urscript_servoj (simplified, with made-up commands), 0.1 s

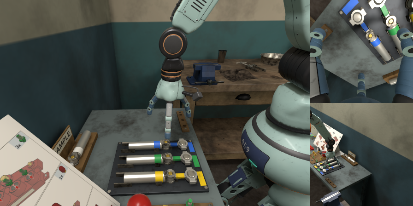R joints 7 13 127 1 31 -30, 359 -44 115, 1 0 -100, 93 37 1, 142, tips 0 -82 147, 71 41 147, -71 41 147. Torso joints 278. Base. Camera 422 414 432, -3 -88 -48, -100 4 -1
servoj([0.1170, 0.2300, 2.2237, 0.0259, 0.5395, -0.5168])
rq_move(0)
set_thumb([0.000, -0.082, 0.147])
set_index([0.071, 0.041, 0.147])
set_middle([-0.071, 0.041, 0.147])
set_torso([0.278])
set_base([0.000, 0.000, 0.0000])

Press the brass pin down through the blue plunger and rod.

servoj([0.2038, 0.1481, 2.2181, 0.0396, 0.6310, -0.6119])
set_index([0.071, 0.041, 0.146])
set_middle([-0.071, 0.041, 0.146])
